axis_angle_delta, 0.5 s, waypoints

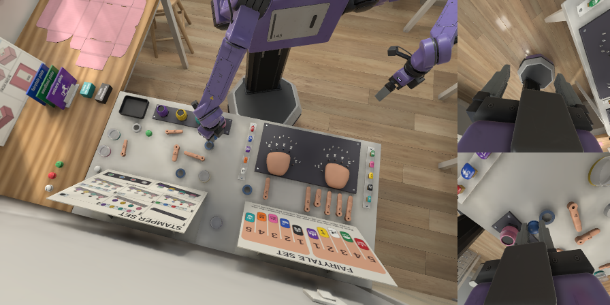R 438 -356 62, 0 1 -100, 67 -74 0, 22. L 400 308 165, 0 0 -100, 40 -92 0, 94. Base. Camera 793 -324 984, -29 2 -96, 14 99 -3

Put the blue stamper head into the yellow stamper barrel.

right position: -8.9 -10.2 2.4; rotation: -0.02 0.03 -1.00 21.4; gripper: 0.0
left position: 0.0 0.0 0.0
base: 0.0 0.0 0.0
